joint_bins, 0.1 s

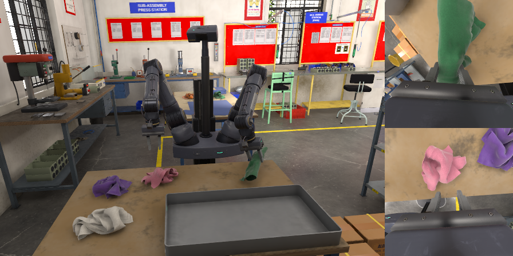R joints 6 7 -5 110 -22 60 -1, 378 -322 166, 0 0 -100, 1 -100 0, 40. L joints -16 36 -2 102 -44 62 9, 454 197 96, 0 35 -94, -55 -78 -29, 46. Torso joints 479. Base. Camera 1583 -213 665, -95 7 -32, 8 100 -3

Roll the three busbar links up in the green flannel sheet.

128 128 128 128 128 128 128 92 126 129 124 129 124 129 136 86 128 128 128 128
